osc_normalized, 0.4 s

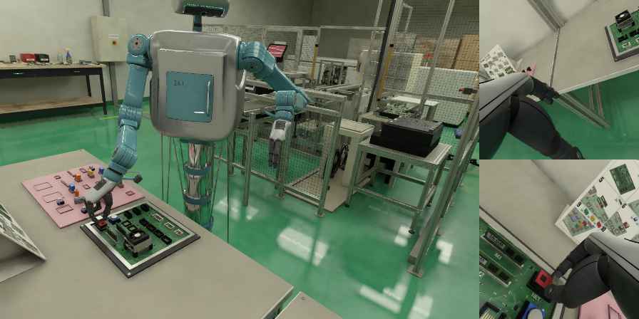R 523 -163 35, 3 -2 -100, 85 -53 4, 4, tips 15 33 124, 16 59 125, 7 45 62. L 256 376 229, 0 0 -100, -100 0 0, 96, tips 15 12 123, 21 -106 124, 4 -106 125. Base. Camera 1259 428 622, -91 -16 -38, -20 98 6

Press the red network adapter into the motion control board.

[-0.007, 0.001, -0.068, 0.000, 0.000, 0.000, 1.00, 0.000, 0.000, 0.000, 0.000, 0.000, 0.000, 0.000, 0.000, 0.000, 0.000, 0.000, 0.000, 0.000, 0.000, 0.000, -1.00, 0.000, 0.000, 0.000, 0.000, 0.000, 0.000, 0.000, 0.000, 0.000, 0.000, 0.000, 0.000]
